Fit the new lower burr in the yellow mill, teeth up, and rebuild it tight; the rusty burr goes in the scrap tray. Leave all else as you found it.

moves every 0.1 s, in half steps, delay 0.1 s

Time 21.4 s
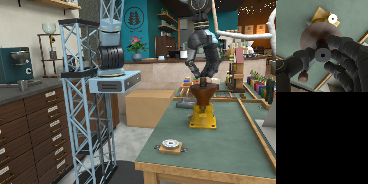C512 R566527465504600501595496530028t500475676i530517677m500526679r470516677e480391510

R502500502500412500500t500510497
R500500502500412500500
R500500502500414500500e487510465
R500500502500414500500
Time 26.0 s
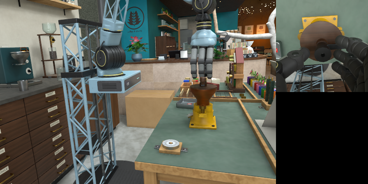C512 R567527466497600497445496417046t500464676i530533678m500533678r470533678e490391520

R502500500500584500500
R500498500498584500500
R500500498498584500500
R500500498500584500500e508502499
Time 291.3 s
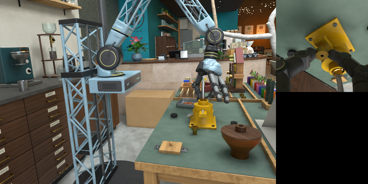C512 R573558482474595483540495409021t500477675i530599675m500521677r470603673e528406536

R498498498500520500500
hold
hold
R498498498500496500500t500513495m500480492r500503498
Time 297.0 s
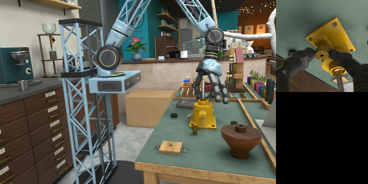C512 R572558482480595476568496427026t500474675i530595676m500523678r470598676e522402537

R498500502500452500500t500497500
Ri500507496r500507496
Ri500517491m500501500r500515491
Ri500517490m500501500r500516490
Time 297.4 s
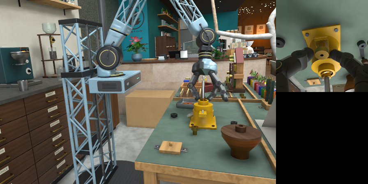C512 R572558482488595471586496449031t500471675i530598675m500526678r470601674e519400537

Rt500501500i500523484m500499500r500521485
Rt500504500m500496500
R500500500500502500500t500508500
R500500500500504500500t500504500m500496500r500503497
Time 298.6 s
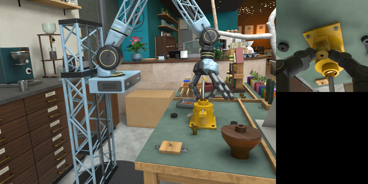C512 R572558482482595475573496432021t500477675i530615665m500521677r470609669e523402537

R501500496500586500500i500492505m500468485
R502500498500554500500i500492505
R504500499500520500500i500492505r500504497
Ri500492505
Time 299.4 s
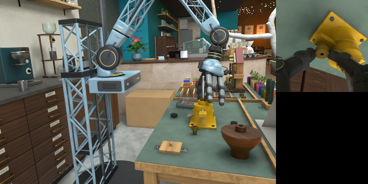C512 R572558481471595488524496403021t500476675i530599675m500521677r470603674e530407536

Rm500501500
hold
Rt500499500m500500499r500499501
R500494500t500497500i500505497m500503500r500503498
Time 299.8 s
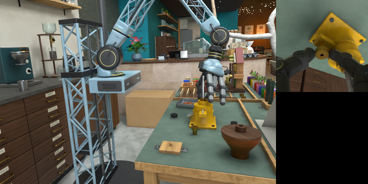C512 R572558481471595488525496403025t500475675i530602673m500523678r470602674e530407536

R500470500500498498500t500494500i500511494m500506500r500510494
R500442498501494496500t500494500i500516490m500507500r500512492
R497416492503484490500t500496500i500513491m500504500r500512491
R496408484506474485500i500506495r500510493
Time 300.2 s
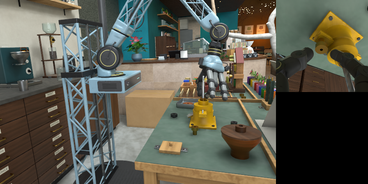C512 R573549481474596488528495404036t500469675i530615665m500529678r470612668e520401537

R490424469508470483500i500505496r500509493
R485454454508470485500i500506494r500508493
R480490442508470485500r500506495
R473514439510470484500i500503497
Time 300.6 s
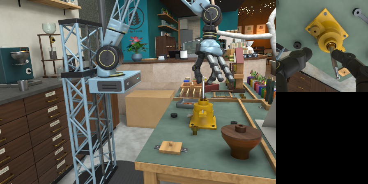C512 R571536475486598488545496411038t500468675i530621660m500529678r470621660e507395534

R469528440510470482500i500503497
R472532445512470484500i500503497e490502455
R473534451512470484500e502508457
R475536453512470484500i500503497e508512454
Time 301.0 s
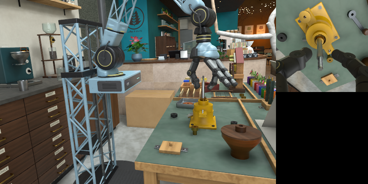C512 R566541463500600495564496423038t500468675i530619662m500529678r470625657e503394525

R473538451512470486500i500503497e511518448
R471540452514470488500i500503497e518524443
R471544452514470488500e524530438
R469548450516468488500i500505496e529536431
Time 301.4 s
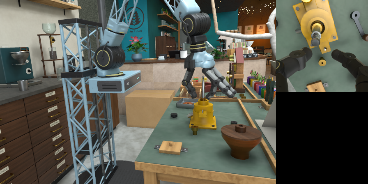C512 R560550452511599508580496441038t500468675i530616664m500529678r470625657e507399511

R464554444517466490500e538548422
R463560438517468492500i500505496e536556412
R466560444515474492500i500505496e524556412
R469550454511480494500i500504496
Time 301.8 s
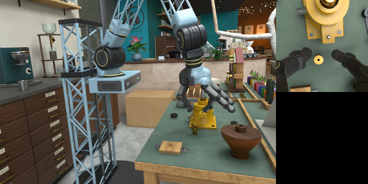C512 R554560442514597521591496459038t500468675i530620661m500529678r470625657e513407498

R483528476506488497500
Ri500504496
R500498502
hold
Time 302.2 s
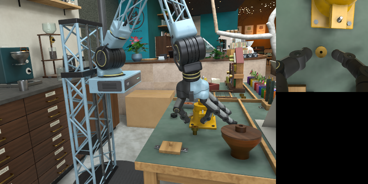C512 R550567436514595528594496468038t500468675i530620661m500529678r470625657e515414488

R500502498
R500516500
R500532500
R500536498
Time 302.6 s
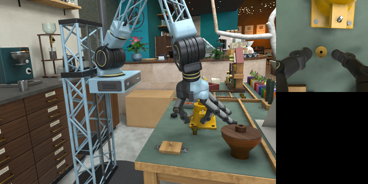C512 R549569436514595528594495467038t500468675i530621660m500529678r470625657e516416486

R498530498
R498516500
R500506502
hold
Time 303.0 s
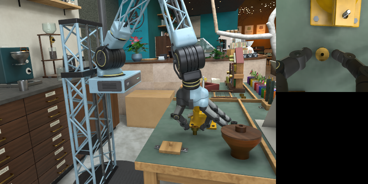C512 R549575435514595528594496467038t500468675i530621660m500529678r470625657e517418484

hold
R500500500500502500500t500501501i500504497
Rt500504501m500496501
R500498500500502500500t500508500m500492500
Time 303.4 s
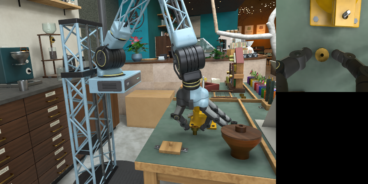C512 R549575436514595528594496467038t500468675i530622660m500529678r470625657e517418484

Rt500510500m500489500
Rt500504499i500499500m500496499
Rt500508497i500495504m500488496r500497503
Rt500514494i500493506m500478490r500493506
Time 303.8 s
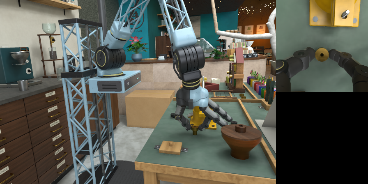C512 R549574436514595527594496466024t500475676i530624657m500523678r470625657e517418484

R500498500t500518493i500492506m500473488r500491508
R500494500i500492506r500492506
R500488500500498500500t500518493i500492506m500474489r500492506
R502468502500488500500i500492505r500493505
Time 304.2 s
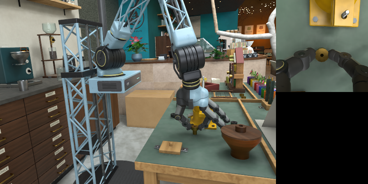C512 R549574435514595528594496466021t500477675i530615664m500521677r470616664e516417484

R505448503500472500500i500492505
R509434509500452500500i500492505
R514434514500436500500i500492505r500501499
R523440521500426502500i500492504
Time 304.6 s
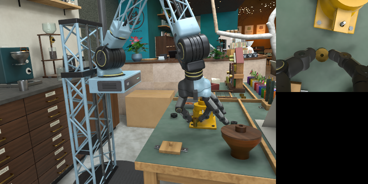C512 R550565436509595530599495485021t500477675i530606670m500521677r470606671e514413488

R528448530502426502500i500492504e513490533
R538458539502426502500
R541468545500430502500
R538486543500444500500
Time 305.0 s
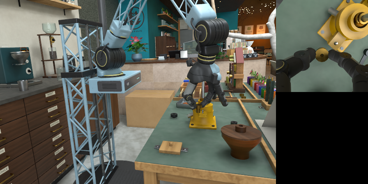C512 R556553442492595530592495538021t500477675i530597675m500521677r470603673e516410495

R531502536500462500500
R519506520500482500500
hold
hold
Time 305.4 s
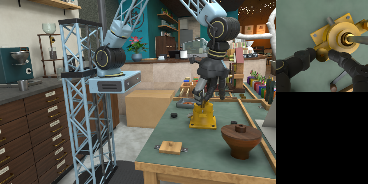C512 R562552450483595526576496565021t500477675i530596676m500521677r470603674e518410499

hold
R500502500
R498506500
R498514500
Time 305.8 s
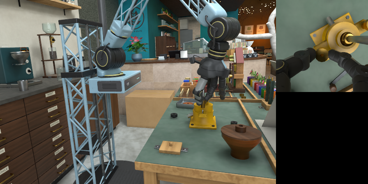C512 R562552450484595526577495564021t500477675i530596676m500521677r470603674e518410499

R498520500
R500514500
hold
R500500500500498500500
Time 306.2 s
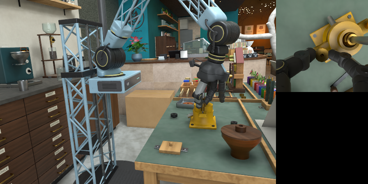C512 R562556449484595526577495564021t500477675i530596676m500521677r470603674e519411498

hold
R500500500500500500500
hold
R500502500
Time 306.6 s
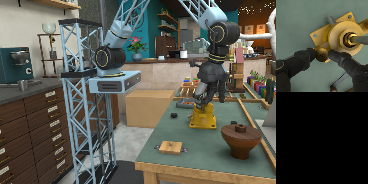C512 R562556449483595526576495565021t500477675i530596676m500521677r470603674e520412497

R500506500
R502508500500502500500
R502506500500504500500
R500504500500508500500
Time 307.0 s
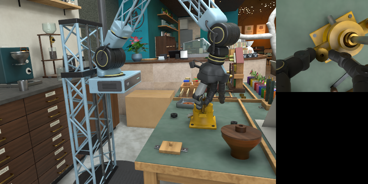C512 R562557449484595526577496564021t500477675i530596676m500521677r470603674e520412497

R500502500500520500500
R498502500500554500500
R498502498500588500500
R496500499500604498500
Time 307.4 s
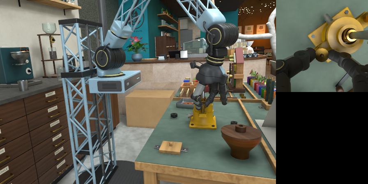C512 R562557449491595530592496540020t500477675i530596676m500521677r470603674e518411497

R496502501500608498500e478478517
R494502501500608498500
R496500501500608500500
R494500503500608500500
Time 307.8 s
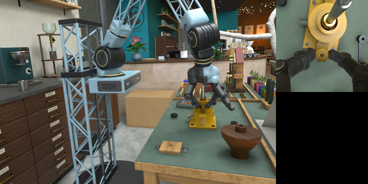C512 R561557449515595527593496463020t500477675i530596676m500521677r470603674e513406501

R496500503500606498500
R497500505500606498500
R497500505500600500500e493478549
R496500503500562500500
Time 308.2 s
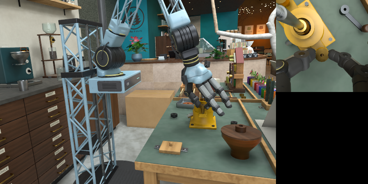C512 R561557450530595508539496408021t500477675i530596676m500521677r470603674e509401511

R498500500500522500500
hold
hold
R500500500498496500500t500513495i500499500m500480492r500504498
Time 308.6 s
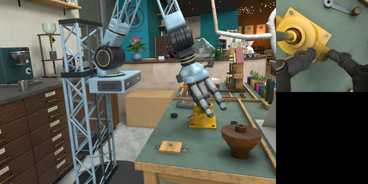C512 R561557450531595503520496402020t500477675i530596676m500521677r470603674e509400512

R498500500498490500500t500504499m500493498r500502499
R500500498500476500500t500499500i500501500m500500501r500499500
R500502498500456500500i500501500m500500499r500498501
R501502496500430500500t500499500m500500499
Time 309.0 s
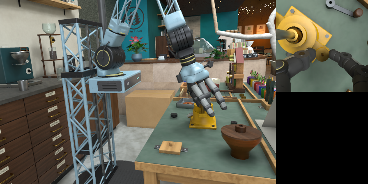C512 R561557450531595504527495404023t500476675i530595676m500522678r470604673e509400511

R501502496500410502500t500499500m500500499r500497502
R503502495500400502500t500497500i500503498m500502500r500501500e523528460
R506500497500398500500t500497500m500503500r500502499
R506500497502400500500r500504498
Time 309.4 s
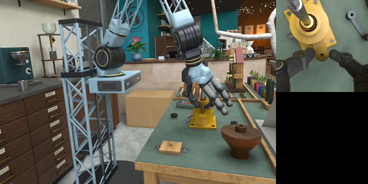C512 R561557449523595521577495437026t500474675i530596676m500524677r470602674e512404503

R504500497502402502500i500509496r500508495
R504500499500402502500t500499500i500514492r500512491
R506500503500400500500t500499500i500516490r500509494e527520490
R506500503500400500500i500515489m500501501r500513490
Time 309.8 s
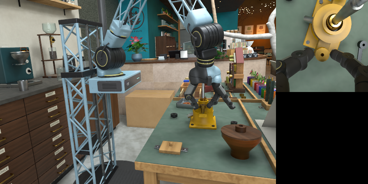C512 R562557449500595531599495515031t500472675i530608669m500527677r470609670e517411497

R506502503500408502500t500499501i500513490
R502500500500444502500r500507494
R500498500500480500500i500505496r500505496
Rr500505496
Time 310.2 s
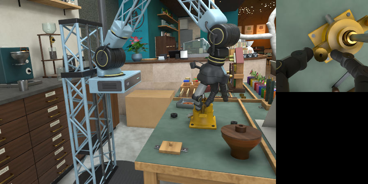C512 R562557450483595527577495563033t500471676i530623659m500527678r470617664e520412496

hold
Rt500503500m500498500r500506495
Rt500506500m500495500
R500500500500502500500m500495500
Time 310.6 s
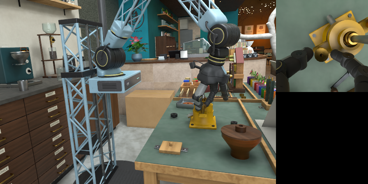C512 R562557450484595527577495563031t500472676i530624657m500527678r470622659e520412497

R500500500500504500500t500506500m500495500
R500500502500506500500t500500499m500495500
R500500502500508500500t500505498m500494498r500501499
R500500500500516500500t500513495i500494505m500484493r500498502
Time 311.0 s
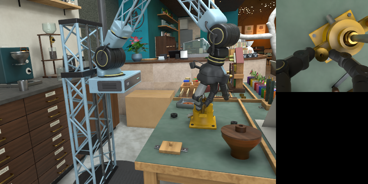C512 R562557449484595527579495561024t500474677i530624657m500522679r470623659e520412496

R498500498500550500500t500521492i500493506m500475488r500494505
R496500499500586500500t500521492i500492506m500474488r500491507
R494498499500604500500i500492506r500491507e481482511
R494498499500606498500i500492506r500494504
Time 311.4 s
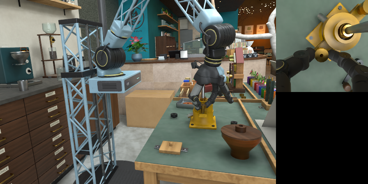C512 R562557449497595531598496521021t500476676i530617663m500520677r470614666e517410497

R494500501500606498500i500492505m500473488r500497502
R494498501500606498500i500492505
R494498503500606500500i500492505
R494498503500606500500i500492505
